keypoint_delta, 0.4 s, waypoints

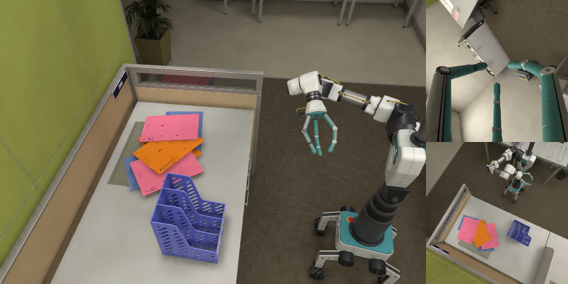R 379 958 808, 3 47 -88, 93 31 20, 50, tips 0 -30 200, 28 16 200, -28 16 200. Base. Camera 1452, -3 74 67, 100 4 0

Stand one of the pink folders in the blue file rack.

R442548579492399489457346455t500512498i487492497m513492497 B500500500
